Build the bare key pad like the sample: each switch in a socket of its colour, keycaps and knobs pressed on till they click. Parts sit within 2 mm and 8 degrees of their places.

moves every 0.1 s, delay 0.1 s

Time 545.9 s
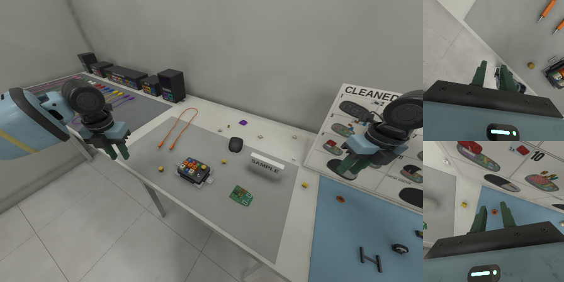C543 R606598318499600500600501501030e642551250 L426598332500600499600500501030e381554271 E500543

B486474494
B485472493
B485471493
B484469493
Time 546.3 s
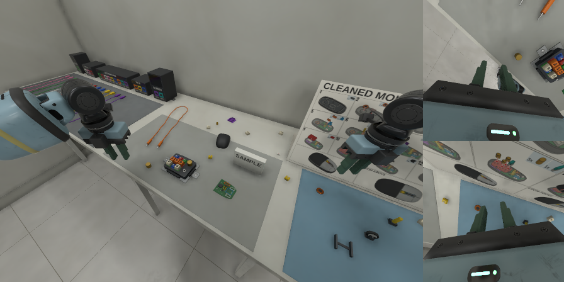C543 R606598318499600500600501501030e643551248 L426598332500600499600500501030e382554271 E500543

B483467492
B481465492
B481464491
B480463491
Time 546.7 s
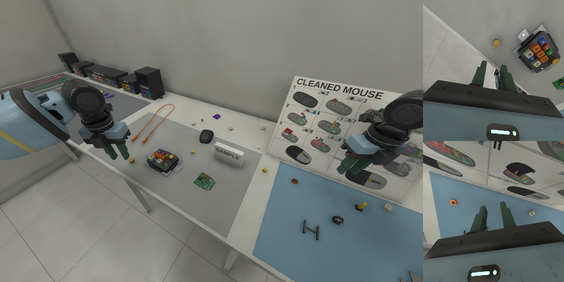C543 R606598318499600500600501501030e644551248 L426598332500600499600500501030e383554270 E500543

B480463491
B480462491
R500500500 B480461491
B479461491
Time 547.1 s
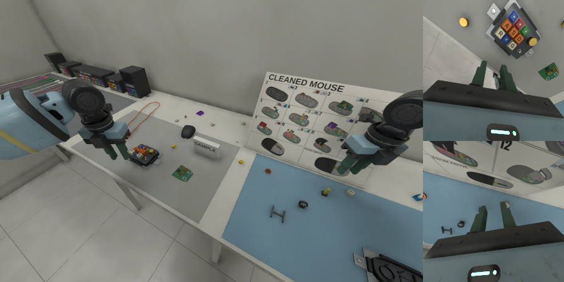C543 R606598318499600500600501501030e641551250 L426598332500600499600500501030e380554271 E500543

B479461491
B479461491
B480462491
B481463491
